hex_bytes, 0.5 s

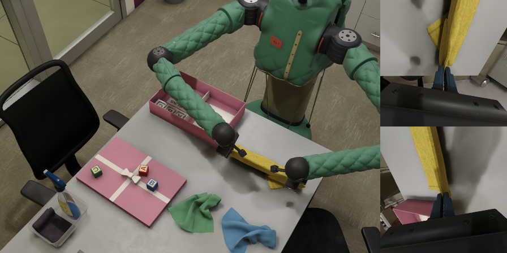R 184 1471 1019, 22 93 31, -47 38 -80, 4. L 440 1470 867, 22 92 32, 47 -38 79, 4. Base. Camera 2324, 1 79 61, 100 -1 0

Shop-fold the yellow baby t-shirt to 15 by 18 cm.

7F39888B29918057E1F1582368C8B86737E87D7F23800800800
